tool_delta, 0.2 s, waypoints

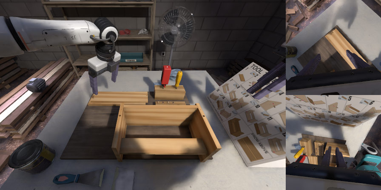R 394 254 283, -34 94 0, 0 0 -100, 18. L -188 331 428, -28 95 15, 53 2 85, 110. Base. Head 0 43. Camera 529, 0 68 73, 100 0 0

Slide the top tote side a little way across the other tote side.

R500500500 L502514528492499526500 B500500500 E501500
